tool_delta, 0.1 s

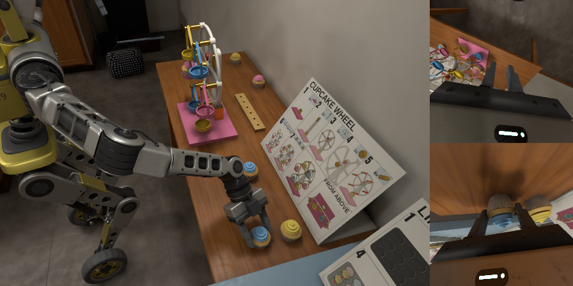R 121 735 393, 40 75 -52, 79 0 61, 58. L -410 396 1106, 30 94 -16, -32 26 91, 24. Base. Camera 768, 0 70 72, 100 0 0

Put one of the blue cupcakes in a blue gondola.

R497500497500500500496 L500500500 B500500500
